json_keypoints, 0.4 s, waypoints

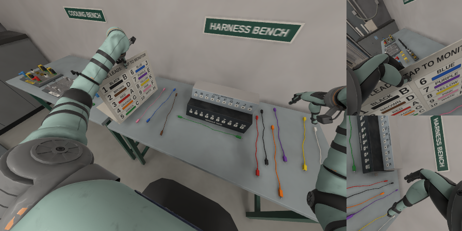R 550 -277 312, 21 -34 -92, 85 52 1, 81, tips 13 -10 103, 18 89 104, 3 90 105. L 542 562 320, 35 0 -94, 1 -100 0, 0, tips 12 -31 104, 17 -40 104, 6 -42 103. Base. Head 25 48. Camera 81 35 636, 58 28 -76, 42 -91 -1
{"right": {"points": [523.8, -235.8, 421.4, 506.7, -303.0, 311.3, 592.5, -250.5, 311.9], "thumb": [12.6, -10.4, 103.3], "index": [17.8, 89.0, 104.3], "middle": [3.4, 89.6, 105.3]}, "left": {"points": [500.3, 561.9, 432.1, 541.9, 552.0, 319.5, 541.7, 572.0, 319.5], "thumb": [12.3, -31.1, 103.5], "index": [17.3, -40.4, 104.4], "middle": [6.5, -41.5, 102.6]}, "base": [0.0, 0.0, 0.000], "head": [0.436, 0.835]}

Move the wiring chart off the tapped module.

{"right": {"points": [523.5, -236.3, 421.4, 506.4, -303.6, 311.3, 592.2, -251.0, 311.9], "thumb": [12.6, -10.3, 103.3]}, "left": {"points": [501.1, 558.8, 418.0, 543.0, 550.4, 305.4, 542.0, 570.3, 305.3], "thumb": [16.7, -59.5, 89.1], "index": [15.3, -22.7, 94.1], "middle": [4.4, -33.0, 97.1]}, "base": [0.0, 0.5, 0.000]}
